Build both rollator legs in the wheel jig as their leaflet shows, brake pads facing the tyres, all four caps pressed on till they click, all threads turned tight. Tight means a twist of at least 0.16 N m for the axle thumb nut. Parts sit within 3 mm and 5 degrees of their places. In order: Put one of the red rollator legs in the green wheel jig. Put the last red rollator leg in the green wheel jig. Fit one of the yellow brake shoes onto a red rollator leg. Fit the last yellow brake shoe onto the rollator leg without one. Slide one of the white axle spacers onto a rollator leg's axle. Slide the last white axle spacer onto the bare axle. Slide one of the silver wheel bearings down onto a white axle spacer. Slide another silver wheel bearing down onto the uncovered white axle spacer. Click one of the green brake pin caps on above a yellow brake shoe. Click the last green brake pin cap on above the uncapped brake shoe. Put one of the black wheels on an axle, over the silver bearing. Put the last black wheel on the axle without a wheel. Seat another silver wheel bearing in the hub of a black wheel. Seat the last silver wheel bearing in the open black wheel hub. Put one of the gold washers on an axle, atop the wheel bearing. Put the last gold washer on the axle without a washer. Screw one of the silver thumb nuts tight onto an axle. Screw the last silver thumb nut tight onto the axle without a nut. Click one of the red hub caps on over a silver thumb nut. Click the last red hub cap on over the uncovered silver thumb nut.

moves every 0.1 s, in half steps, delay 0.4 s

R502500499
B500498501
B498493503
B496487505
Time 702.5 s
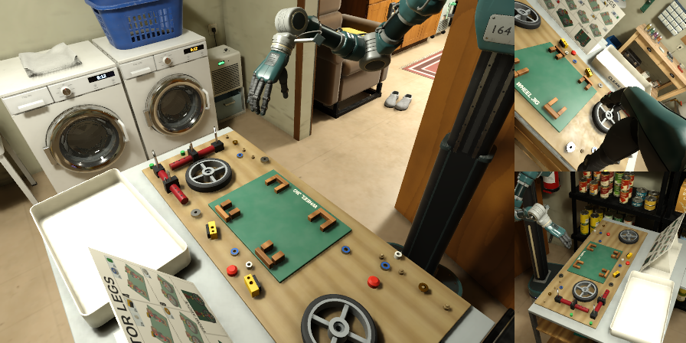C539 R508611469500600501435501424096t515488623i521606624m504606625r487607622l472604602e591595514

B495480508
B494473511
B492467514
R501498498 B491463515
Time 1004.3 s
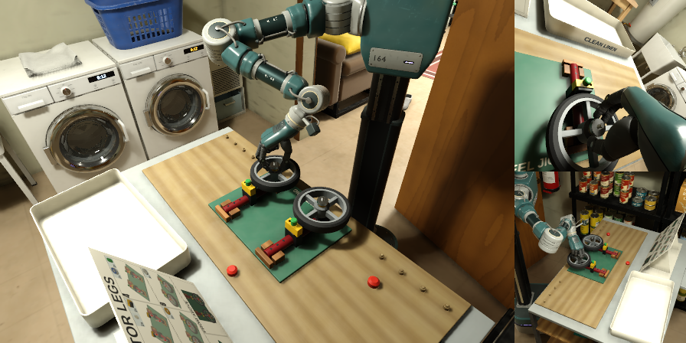C539 R506646440500600501401500486030t515524624i524569625m506570626r490542556l478542551e473573495

R502498499498408499500r500500502
R502498499498422499500
R501498498498430499500r500500502l500500502
R499498498499436498500
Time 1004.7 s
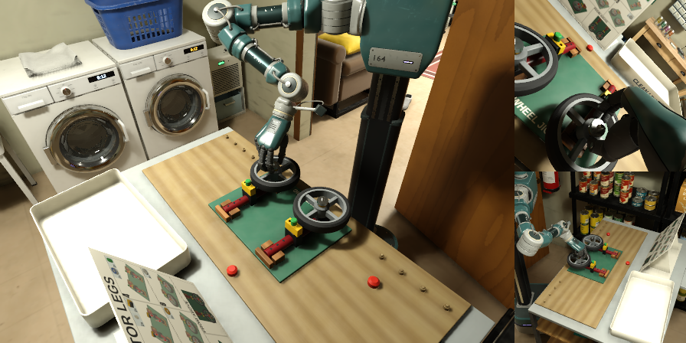C539 R506646441500600503442502419031t515524624i524570625m506570626r490540562l478540555e473566520

R499498498499442498500
R502500499498444499500r500500501l501500501
R502500499498442501500
R502498499500440500500
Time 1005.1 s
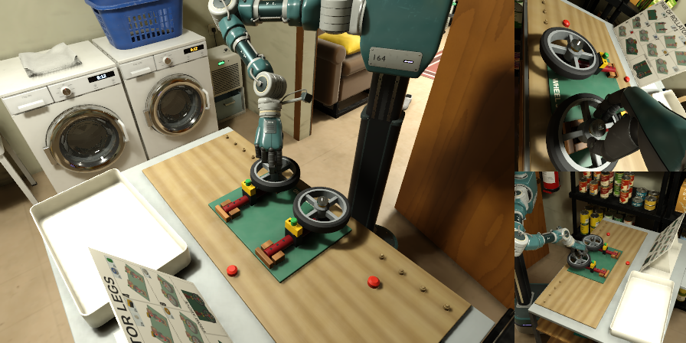C539 R507646441499600502499502400031t515524624i524570625m506570626r490540565l478540558e476564533

R504498499500440500500l500499500
R504498499500432500500
R506500500500416500500
R506498500501402498500
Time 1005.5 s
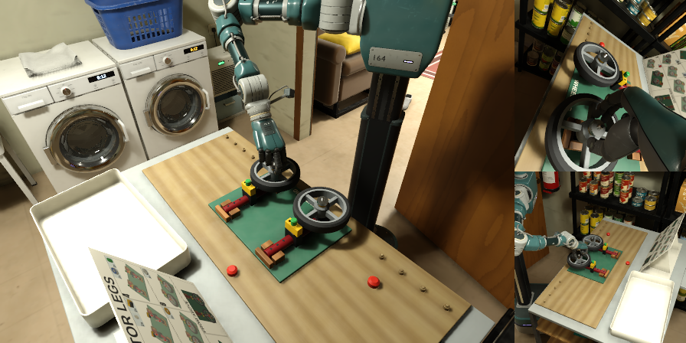C539 R506646440499600501541501409031t515524624i524570625m506570626r490540566l479540559e476562532

R506498500501394498500
R504498501499390498500
R504500501500388500500e498532411
R502500501500394500500
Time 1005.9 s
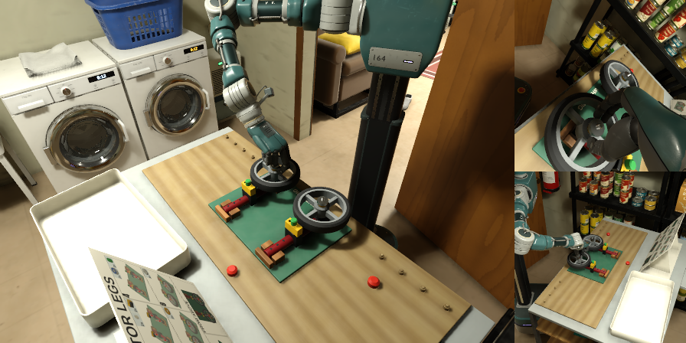C539 R506646440499600501581501441031t515524624i524570625m506570626r490540566l478539559e473562524

R503500503502410501500
R502498501502424501500e506500434
R502500501501438502500
R502500501501454502500
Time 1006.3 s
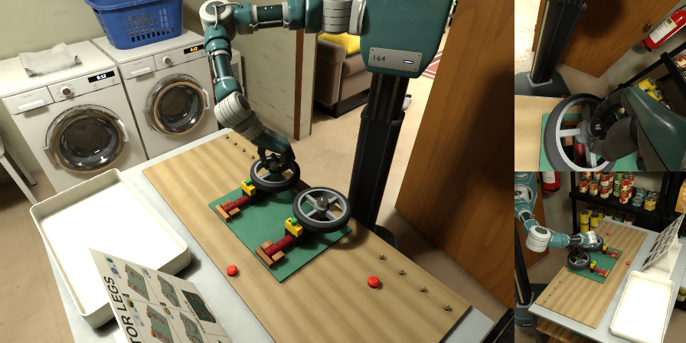C539 R507646440500600500600500506031t515524624i524570625m506570626r490540566l478539559e471565505

R503500503501476502500
hold
hold
hold
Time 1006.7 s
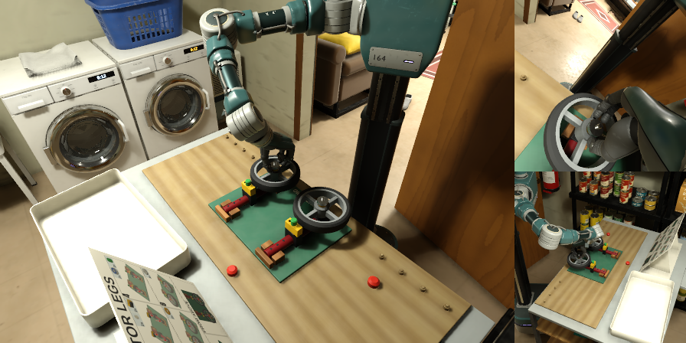C539 R507646440501600500574499567031t515524624i524570625m506570626r490540566l478539559e472567492

R502500499t500505500i500496500m501495500
R500500500500502500500i500495500m501494500
R501500502500504500500t500505500i500495500
R501498502500504500500t500505500i500495500m500494500
